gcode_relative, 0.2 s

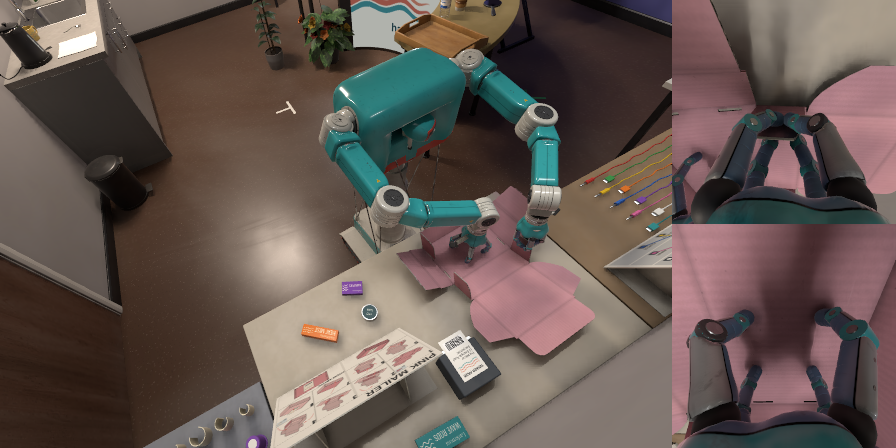R 493 -44 15, 0 0 -100, -69 72 1, 85, tips 0 -49 123, 50 0 123, 0 50 123, -49 0 123. L 603 82 68, 16 -1 -99, 71 70 11, 3, tips 0 8 123, 9 0 123, 0 -8 123, -8 0 123. Base. Camera 799 -632 1035, -53 21 -82, 51 85 -11

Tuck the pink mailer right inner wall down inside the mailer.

T1 G91 G1 X0.0 Y0.0 Z0.0 A0.0 B0.0 C0.0 S86.8
T2 G91 G1 X-15.1 Y0.1 Z4.2 A-0.1 B-5.6 C0.0 S0.0
